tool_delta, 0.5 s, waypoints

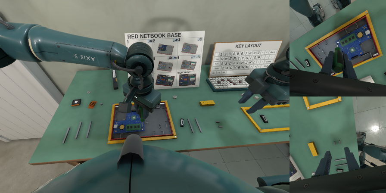R 366 323 249, 0 100 0, 9 0 -100, 34. L -9 344 231, 1 100 0, -78 1 62, 22. Base. Head -5 48. Camera 1298, 0 74 67, 100 0 0

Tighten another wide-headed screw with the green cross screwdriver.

R500500500 L501501498500500376478 B500500500
